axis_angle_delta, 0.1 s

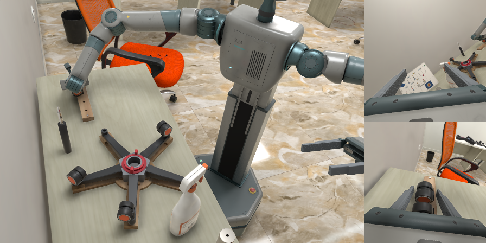R 410 -788 56, -51 -66 -54, -82 57 8, 75. L 562 404 466, 68 -73 -7, -69 -60 -41, 128. Base. Camera 1264 358 1092, -64 -35 -68, -56 82 9

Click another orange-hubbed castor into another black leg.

right position: 0.0 0.1 -0.1; gripper: 3.5
left rotation: 0.03 -0.99 0.14 0.1
base: 0.0 0.0 0.0
